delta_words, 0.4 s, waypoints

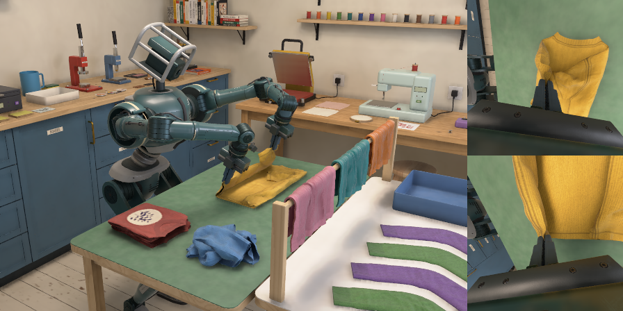R -25 685 1671, -31 93 20, 79 37 -50, 2. L 169 626 1898, -21 94 25, 72 32 -61, 3. Base. Camera 1534, 0 33 94, 100 0 0

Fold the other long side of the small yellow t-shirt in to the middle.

R right 14 down 13 near 9 tipaway 3 tipleft 4 close 2 L right 35 down 34 near 23 tipaway 1 cw 9 tipleft 5 close 3
